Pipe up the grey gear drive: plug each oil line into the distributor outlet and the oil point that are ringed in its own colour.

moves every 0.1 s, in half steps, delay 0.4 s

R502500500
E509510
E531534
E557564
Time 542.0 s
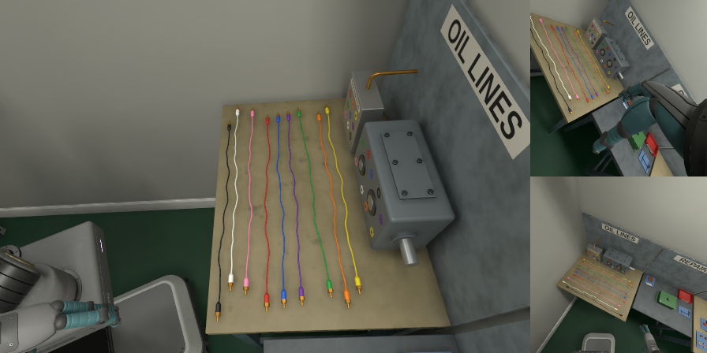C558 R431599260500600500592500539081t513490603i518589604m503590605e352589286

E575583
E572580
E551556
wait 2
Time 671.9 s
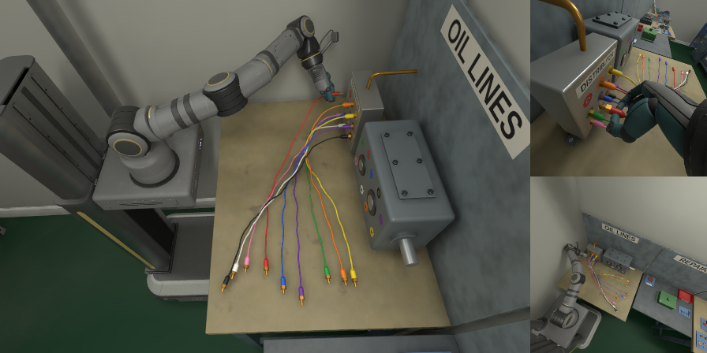C558 R540669429552585509495514401003t515528590i515548592m505538553e466627389

hold
R514500498501500504500
R524500497499498508500
R528502496
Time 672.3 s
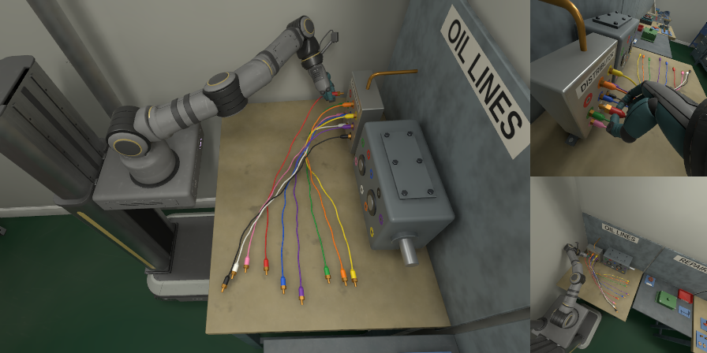C558 R540669429552585509495514401003t515527590i515548592m505538553e466627389

R524502497
R520500497500500502500
R516498498
R514498498
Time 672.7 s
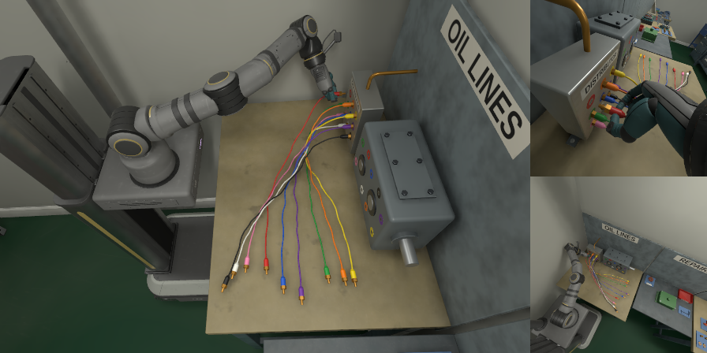C558 R542669429550586510495514401003t515527590i515548592m505538553e466627391

R512498498
hold
hold
Ri501494497
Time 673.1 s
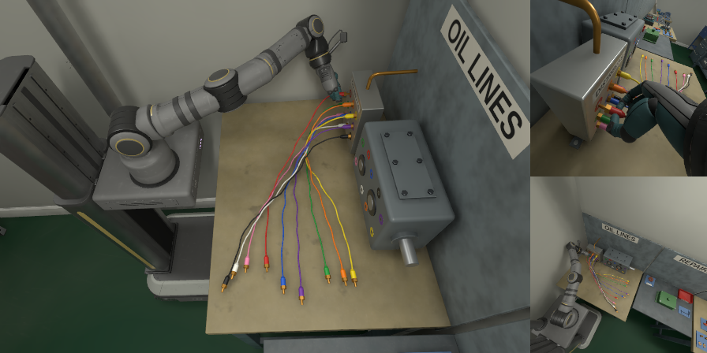C558 R545670429548587509495513401003t515527590i515548592m505538553e465629396

Rt501507497i501493496
Rt502508497
Rt502509496i502492495
Rt502511495i502489494
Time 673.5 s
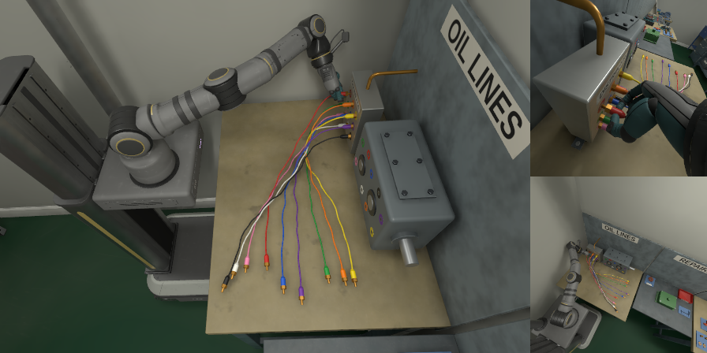C558 R546669429548587510495513401003t515528590i515548592m505538553e464630398

R506500499499498494500t503517491i504484489
R510500499501496490500t503518490i503483488
R514500500500494488500i502482487
R518500498500496488500t503518490i504483488
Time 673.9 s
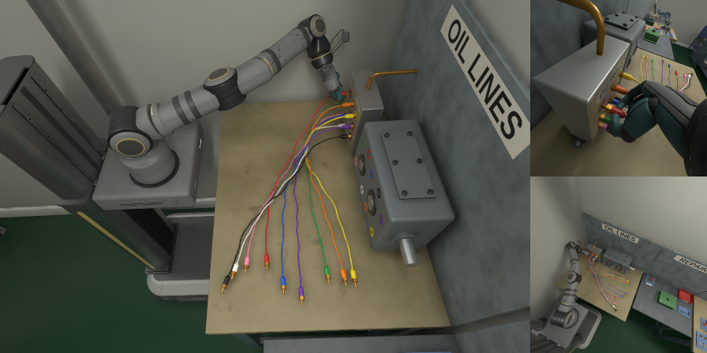C558 R546669429548587509495513401002t515528590i517548592m505538553e464630398

R520500497501496490500
R522498499501498492500
R522500499
R522498499
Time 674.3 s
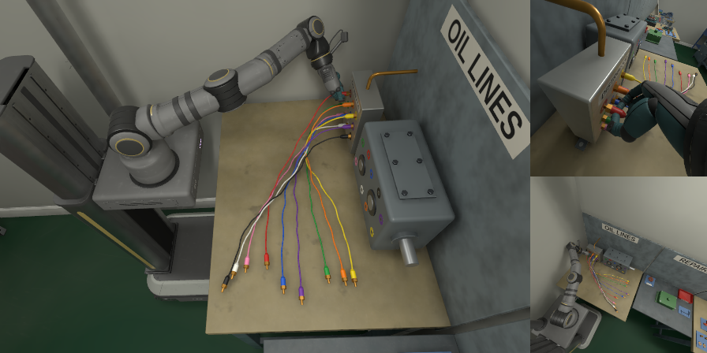C558 R547669429553584511498514401001t515529590i515548591m505538553e465629396

hold
hold
Rt505516491i504481488
R514500498
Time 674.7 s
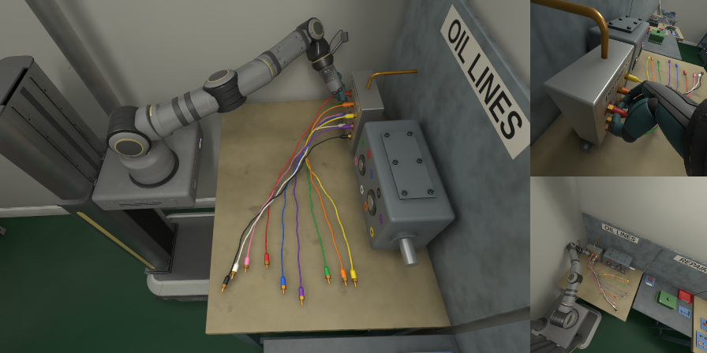C558 R549669429555583511499514401001t513530589i515549591m505538553e465630396

hold
hold
R508500499t504512494i503485491
R506500499t502504499i501494498
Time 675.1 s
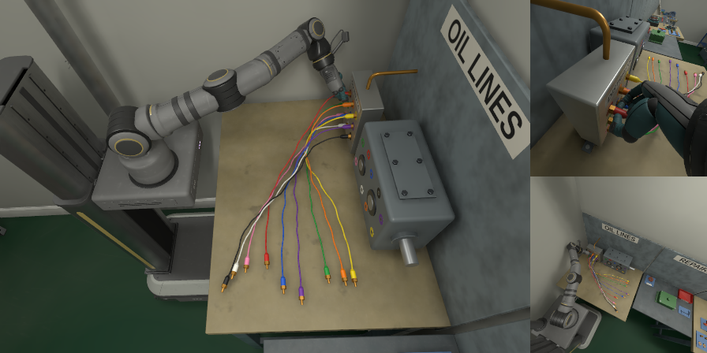C558 R550669429555583511499514401001t512530589i515549592m505538553e465630397

R502500498t500499500i500500501
R496498499t500499500i500501500
R483486496t500498500i500501499
R467472494498498502500t500498500i500502499
R444460489495492507500t500494501i499506499m500500501
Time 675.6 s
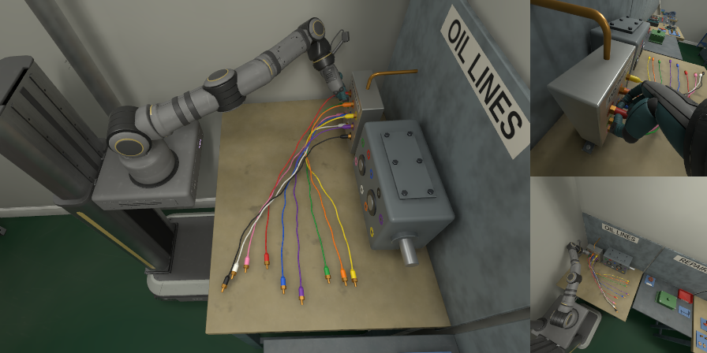C558 R550669429556582511499514401001t511530589i515549592m505538553e465630397

R423458482487484512500t501488501i499512499m500499505
R411470451480476519500t500484502i498515499m500498506
R407486419475468525500t501483506i498516504m500499506
R409502391472464530500t501483511i499517511m500500505e471434371
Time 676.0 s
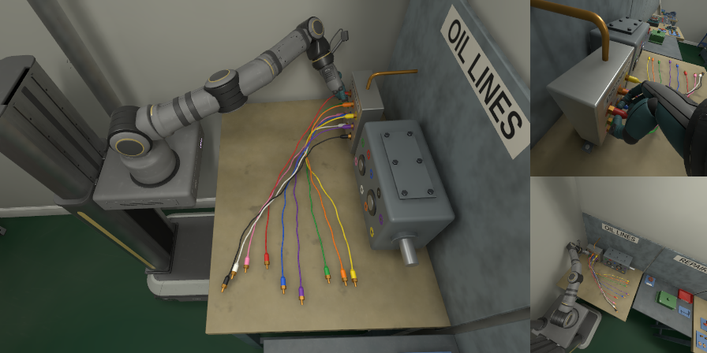C558 R549668429555582511500514401004t511528589i515552592m505538553e465628394

R413512376470462532500t502483513i500517513e461438372
R418518369468462532500t501487509e450444377
R422520365468462532500e443454384
R426520364470462532500e435460391
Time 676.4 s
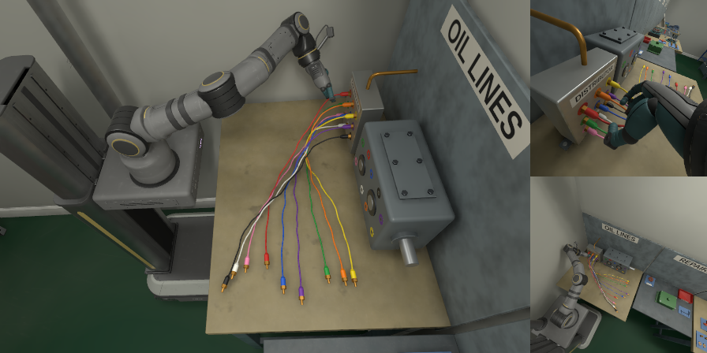C558 R536663424548587510509506401027t511512592i513567592m505536559e465620380

R428522364470462532500e428464396
R428522366470462532500e421468405
R430522366470462532500e416472412
R430522364468464532500e409474421
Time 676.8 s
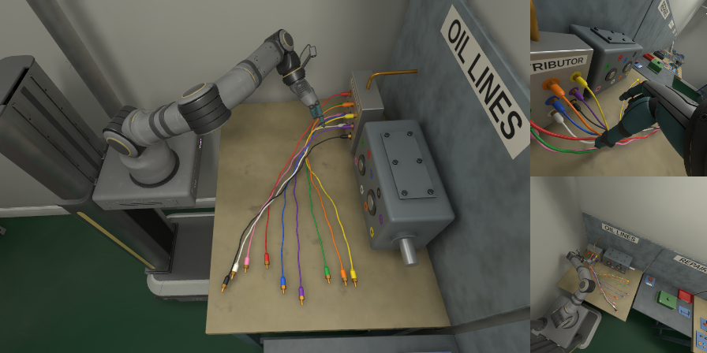C558 R522666402531595502532492406054t513494605i513585605m505536562e455609356

R432522366468464532500e404476428
R432524366470462532500e399478437
R434526365470462530500e394482443
R434526365470462530500e391484452
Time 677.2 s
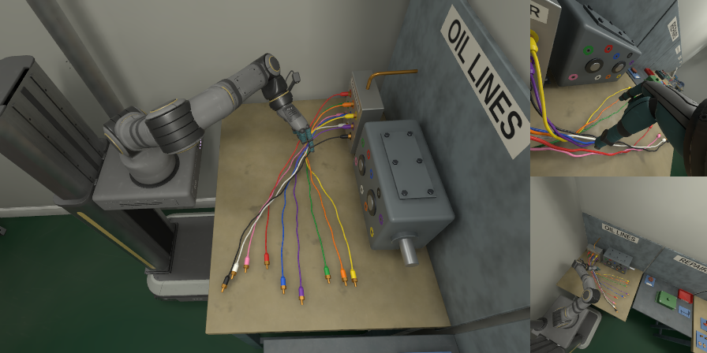C558 R511669381515598491552485416054t513494605i513584605m505536562e443604342

R434528365470462530500e390486462
R434530367470462532500e389488472
R434532367470462532500e393488482
R436536367470462530500e400492489
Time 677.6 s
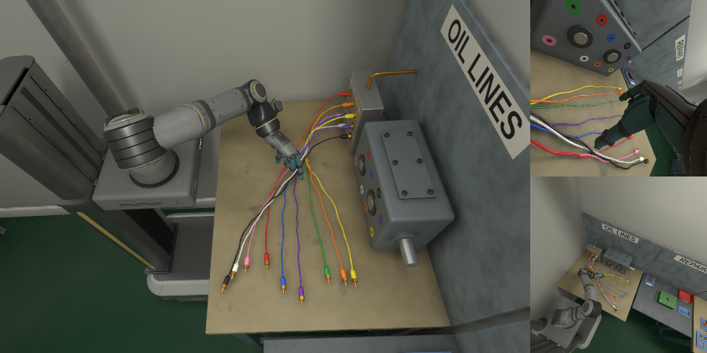C558 R500673360503597477571482432054t513494605i513584605m505536562e427601332

R440538367470462530500e409492496
R443542370470462530500e423496500
R446546378472464530500e438500502
R448550396473468526500e453506498
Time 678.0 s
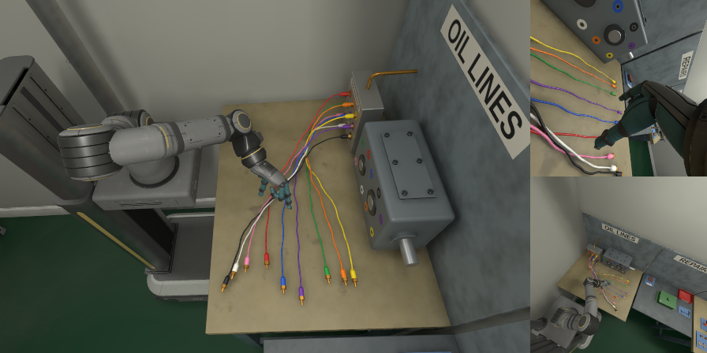C558 R491677341494593463584484448054t513494605i513584605m505536562e414600329

R455554415477472521500e469512492
R464550442484480516500e482518486
R475546465
R488530483495494505500
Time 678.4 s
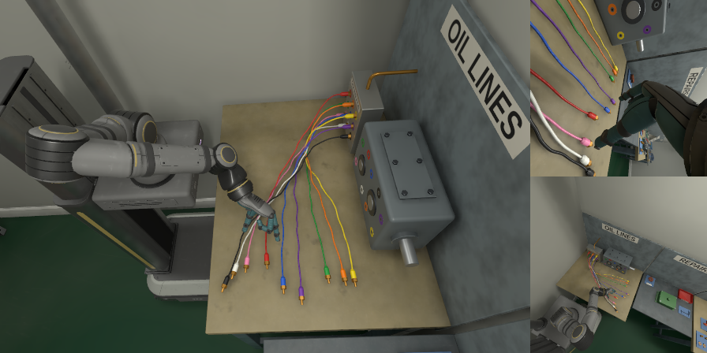C558 R481684319489583445595493470054t513494605i513584605m505536562e399599328

R495518493498498502500
hold
hold
hold
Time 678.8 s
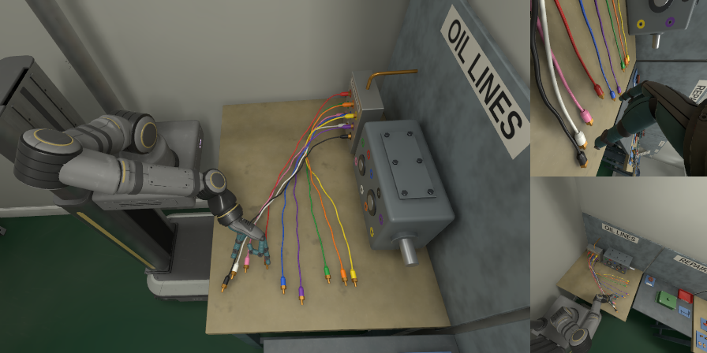C558 R475690309489577437598499481054t513494605i513584605m505536562e397601327

hold
R486494500509498507500
R470490500520498514500
R450486503531496520500e462438563
R436488506537496523500e468430581
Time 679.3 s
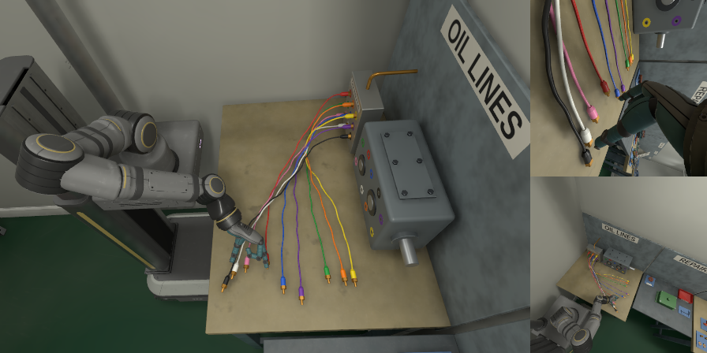C558 R475693308488577437598500482054t513494605i513584605m505536562e397603326

R435494511537494521500e478434581
R441502514533496518500e493444573
R456510516524496513500e500464548
R468516514515498510500e501484522
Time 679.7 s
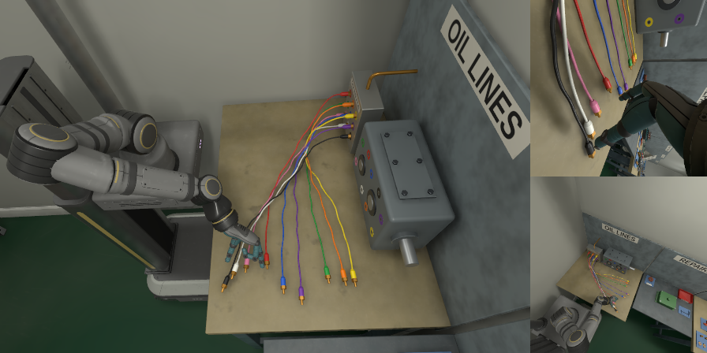C558 R469692309483581444598508483054t513494605i513584605m505536562e393595333

R481520511
R491524505
R498524502
R504522499
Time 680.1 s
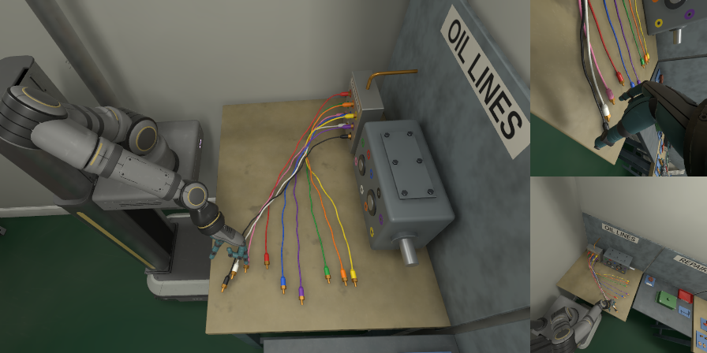C558 R461692311477587457597520488054t513494605i513584605m505536562e392589341

R506516499
R510512499
R514506498
R518504500
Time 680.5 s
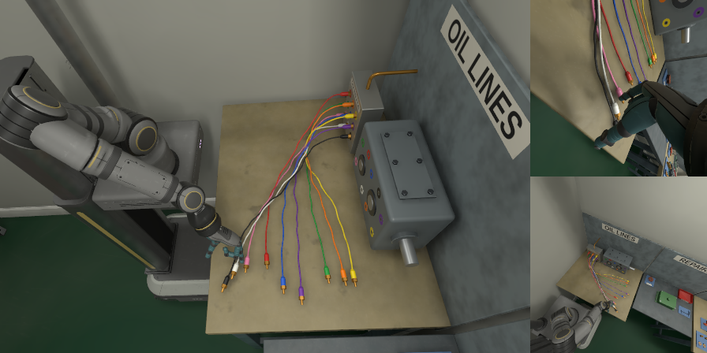C558 R458696312475588460597522489054t513494605i513584605m505536562e391591339

R522500499
R520498497
R514490498
R506482499e500486516
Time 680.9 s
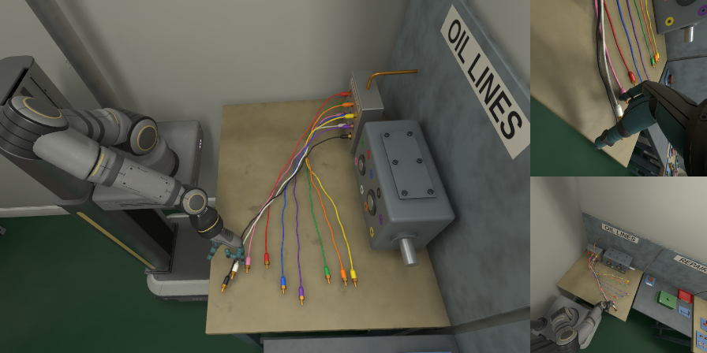C558 R460697312475588460597523489054t513494605i513584605m505536562e392592336

R500472500e498476531
R496468501e497472539
R498474500
hold
